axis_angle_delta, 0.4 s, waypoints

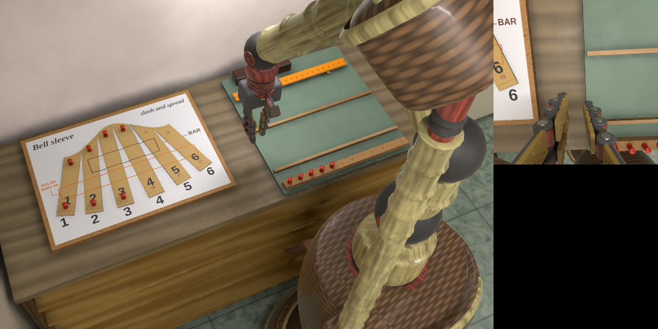R 472 -5 121, 2 1 -100, -30 -95 -1, 19. Base. Camera -182 636 1291, 42 -39 -82, -66 -75 3

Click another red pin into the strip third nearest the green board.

position: -12.2 -9.3 -1.2; rotation: -0.66 0.75 0.03 0.7
base: 0.0 0.0 0.0
